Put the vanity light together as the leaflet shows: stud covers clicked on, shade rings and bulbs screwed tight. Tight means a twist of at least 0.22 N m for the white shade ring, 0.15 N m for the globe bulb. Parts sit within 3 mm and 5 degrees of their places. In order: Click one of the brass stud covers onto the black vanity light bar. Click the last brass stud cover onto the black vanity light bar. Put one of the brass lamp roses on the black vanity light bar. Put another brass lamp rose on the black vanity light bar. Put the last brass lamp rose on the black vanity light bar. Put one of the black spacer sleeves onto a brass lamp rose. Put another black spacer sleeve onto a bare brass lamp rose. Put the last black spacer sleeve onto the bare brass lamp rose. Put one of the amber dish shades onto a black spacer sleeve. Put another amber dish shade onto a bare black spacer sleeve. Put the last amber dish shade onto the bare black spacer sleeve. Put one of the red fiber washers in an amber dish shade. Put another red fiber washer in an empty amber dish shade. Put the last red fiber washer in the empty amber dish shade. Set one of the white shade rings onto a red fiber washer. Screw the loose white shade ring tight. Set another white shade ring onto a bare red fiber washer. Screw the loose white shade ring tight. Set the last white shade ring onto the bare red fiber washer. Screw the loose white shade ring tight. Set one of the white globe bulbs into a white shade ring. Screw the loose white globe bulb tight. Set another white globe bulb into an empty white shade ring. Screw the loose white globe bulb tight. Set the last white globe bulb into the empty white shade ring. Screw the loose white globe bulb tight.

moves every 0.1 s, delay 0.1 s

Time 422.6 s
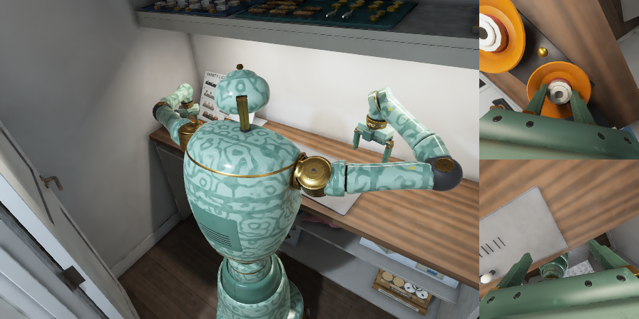C539 R599677456499600498556499417110e615639388 L407722609499600500400499498045e395656538

L500499500500503499509
L500500499
L500500499
L500497499
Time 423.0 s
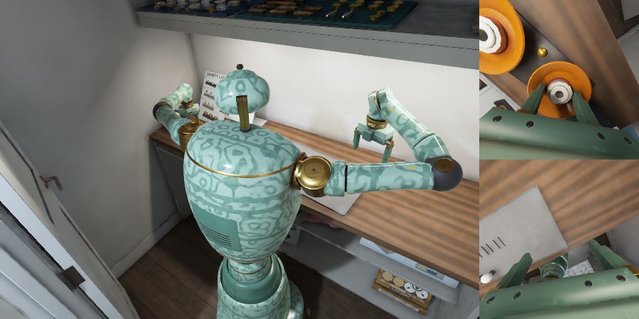C539 R599677456499600498556499417110e615639388 L407722609500600500400500500054e395656538

L500492500
L501486498500499500500
L504479495500496500500
L510477489500493500505
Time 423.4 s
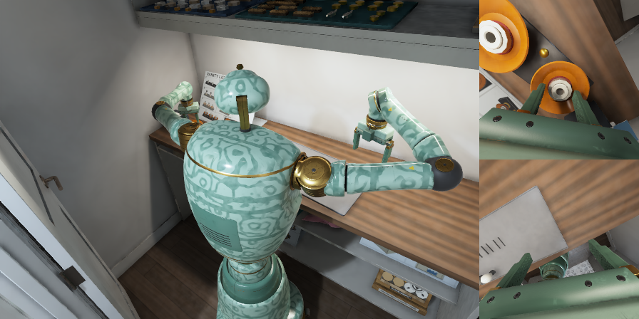C539 R599677456499600498556499417110e615639388 L408719609500600500400500500054e394655537

L521480480499490500500
L529487472499487500500
L534493467499484500500
L536496466499483500500
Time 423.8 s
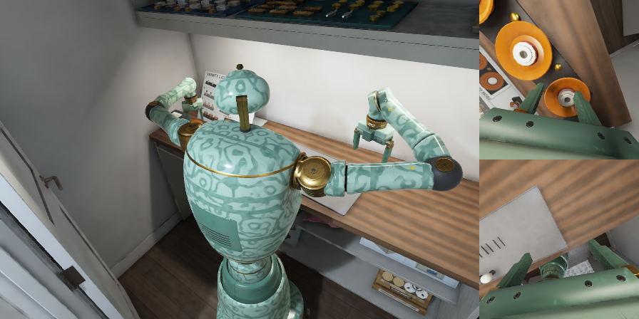C539 R599677456499600498556499417110e615639388 L418710600500600501402500483059e389652533

L536498466499483500500
L535500467498482500500
L535501467498482500500
L534500468499482500500
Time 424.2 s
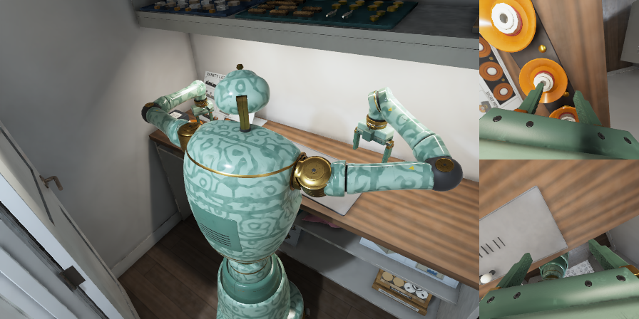C539 R599677456499600498556499417110e615639388 L433709586500600501409500458059e385652530

L533500469499483500500
L533500469499483500500e506496506
L533501469499482500500
L533500469499482500500
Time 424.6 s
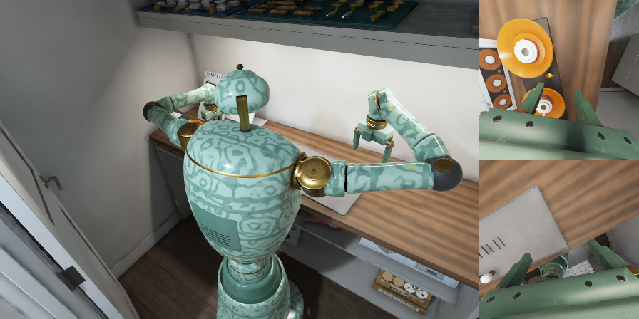C539 R599677456499600498556499417110e615639388 L447709573500600501423500436059e387651532

L533500469499483500500
L533500469499483500500
L533500469499482500500
L534500469500482500500
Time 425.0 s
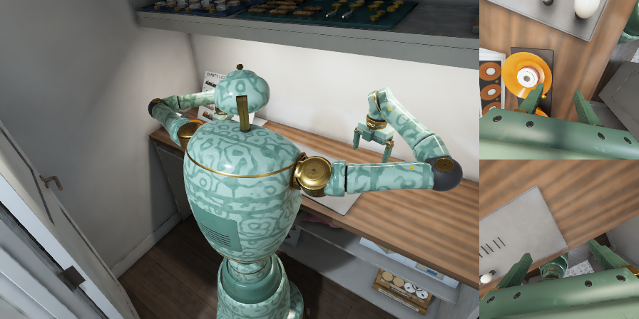C539 R599677456499600498556499417110e615639388 L462709560500600500442500418059e392650536

L535500468500482500500
L535500467500483500500e529491516
L537500466499483500500
L536501467499483500500
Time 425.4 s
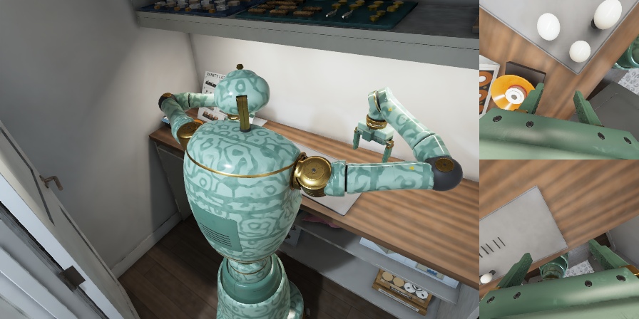C539 R599677456499600498556499417110e615639388 L477709546500600501465501406059e403648543

L532504470500486500500
L524507477500489500500
L514510487500493500500
L506510495
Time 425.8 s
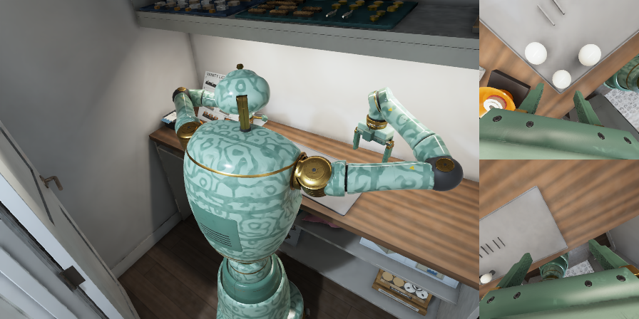C539 R599677456499600498556499417110e615639388 L490712535499600500484500401059e418645549

L501506499500499499500
L500502500
hold
L500500499
hold
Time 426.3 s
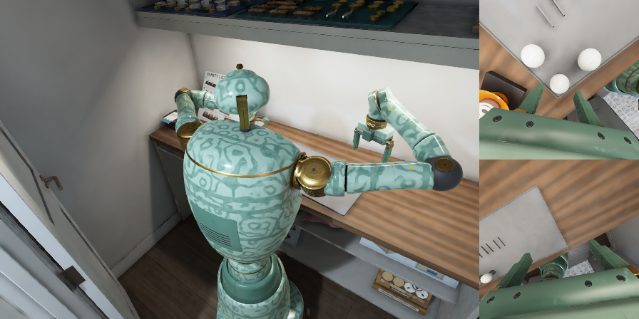C539 R599677456499600498556499417110e615639388 L491714534500600500486500401059e420647549

L499500500
hold
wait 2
L500504500
L500510500
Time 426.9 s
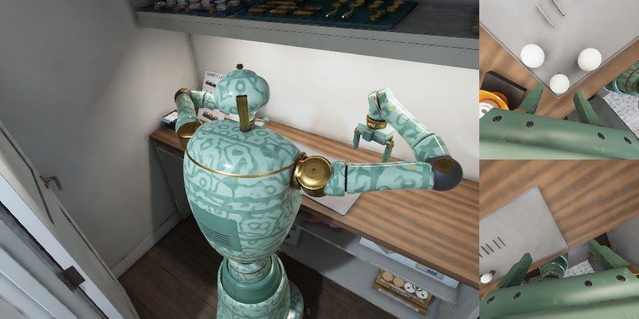C539 R599677456499600498556499417110e615639388 L491714534500600500486500401059e420647549

L500518499
L500522500
L500519500
L500513500
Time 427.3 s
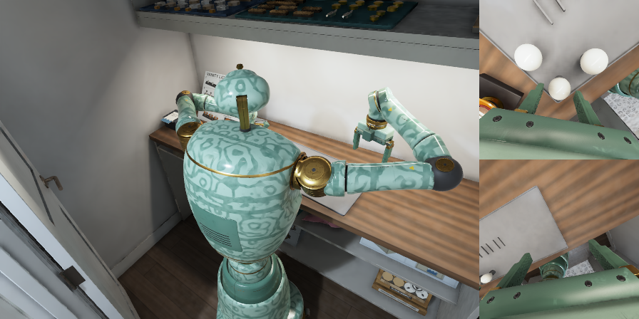C539 R599677456499600498556499417110e615639388 L491721534500600500486500401059e421651549

L500507500
hold
L500500499
L500500499500500500480
